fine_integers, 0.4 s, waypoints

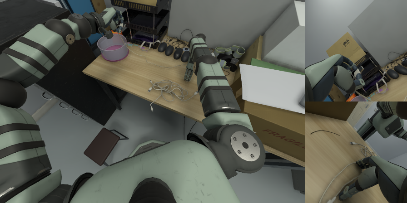R 493 -425 760, -8 -4 -100, -73 68 3, 81, tips 12 -11 103, 18 89 104, 3 91 105, -10 91 102. L 683 -69 1027, 34 -57 -75, -62 47 -63, 5, tips 14 -26 90, 15 -50 91, 5 -38 53, -8 -37 47. Camera 115 -22 1282, 45 -16 -88, -33 -94 0
49255,-42542,76023,12158,-28000,19,8060,1169,-1057,10313,1789,8891,10431,345,9069,10474,-989,9125,10219,68333,-6922,102660,-11636,26173,-10718,514,1448,-2627,9022,1508,-5027,9135,546,-3777,5277,-828,-3662,4697

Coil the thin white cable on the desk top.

48932,-42292,75694,2019,-30509,-387,8060,1348,-901,10390,1762,8873,10429,151,8639,10575,-1194,8899,10218,67866,-7345,99979,-11368,26712,-9840,0,1471,-3317,8727,1632,-4343,8785,547,-3779,5269,-827,-3670,4699
